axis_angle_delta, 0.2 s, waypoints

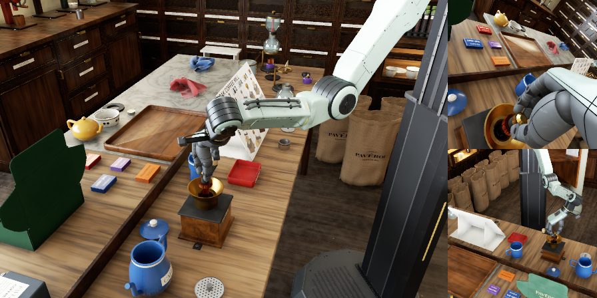R 679 58 216, 0 0 -100, 7 -100 0, 18, tips 19 36 149, 30 72 150, 8 74 150, -13 48 78. Base. Camera 821 919 817, -19 -83 -52, -97 22 0

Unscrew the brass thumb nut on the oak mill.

position: 0.0 0.0 0.0; rotation: 0.00 0.00 1.00 16.0; gripper: 0.3; thumb: 0.1 1.2 -0.4; index: -0.1 -0.6 -0.1; middle: 0.0 -0.7 -0.3; ring: 0.0 0.0 -0.4
base: 0.0 0.0 0.0
